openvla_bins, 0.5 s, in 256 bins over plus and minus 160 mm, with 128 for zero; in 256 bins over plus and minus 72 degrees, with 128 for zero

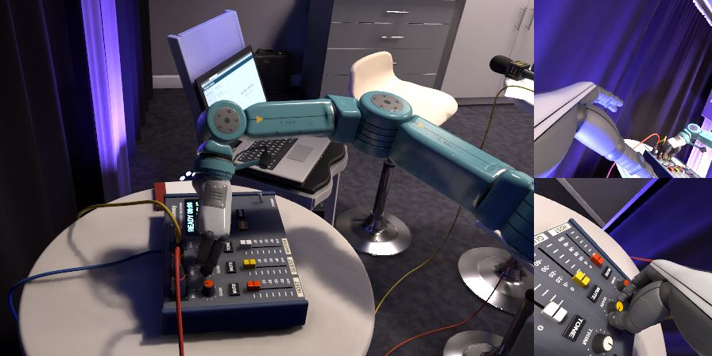R -97 134 796, -24 83 50, 6 53 -85, 11, tips 16 29 125, 16 65 125, 6 44 72. L 211 279 350, -36 -41 84, 84 25 48, 96, tips 15 12 123, 21 -106 124, 4 -106 125. Camera 1533, 8 -84 -54

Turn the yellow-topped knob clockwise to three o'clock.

157 84 115 126 121 138 76 127 119 128 128 138 128 128 128 129 128 128 128 128 128 128 255 128 128 128 128 128 128 128 128 128
